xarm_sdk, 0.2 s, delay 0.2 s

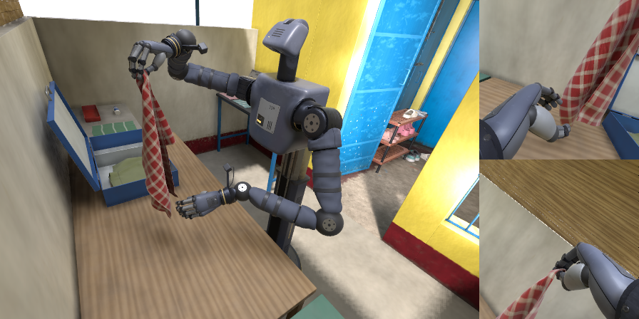R 571 -48 641, 58 28 -77, 69 33 64, 0, tips 12 50 120, 20 53 126, 4 54 126, -12 47 122, -28 49 110. L 496 36 202, 49 -73 -47, -87 -44 -23, 45, tips 15 -18 124, 21 -77 125, 4 -78 125, -12 -78 122, -28 -80 109. Base. Camera 714 687 806, -49 -70 -52, -84 53 7
right.set_servo_cartesian([571.0, -47.8, 641.4, 140.0, 0.0, 115.8])
right.set_gripper_position(0)
right.move_thumb(12.3, 50.0, 119.7)
right.move_index(20.4, 53.4, 125.7)
right.move_middle(3.6, 54.4, 125.6)
right.move_ring(-12.5, 47.0, 121.6)
right.move_little(-27.6, 49.0, 109.5)
left.set_servo_cartesian([495.9, 36.1, 201.7, -153.5, -58.6, -86.4])
left.set_gripper_position(396)
left.move_thumb(15.4, -17.7, 124.3)
left.move_index(20.7, -76.8, 125.4)
left.move_middle(3.8, -78.1, 125.2)
left.move_ring(-12.1, -77.7, 121.9)
left.move_little(-27.8, -79.6, 109.3)
base.move(0.0, 0.0, 0.0)

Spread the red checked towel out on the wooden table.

right.set_servo_cartesian([571.1, -47.7, 641.4, 140.0, 0.0, 115.8])
right.move_thumb(18.8, 68.8, 109.2)
right.move_index(19.6, 35.2, 117.6)
right.move_middle(4.7, 44.2, 120.7)
right.move_ring(-12.5, 46.9, 121.6)
right.move_little(-27.5, 49.0, 109.5)
left.set_servo_cartesian([494.9, 20.5, 195.8, -158.9, -64.2, -77.3])
left.set_gripper_position(322)
left.move_thumb(15.4, -18.3, 124.3)
left.move_index(21.7, -75.3, 125.4)
left.move_middle(3.8, -75.0, 125.2)
left.move_ring(-12.1, -75.8, 121.9)
left.move_little(-27.8, -77.4, 109.2)
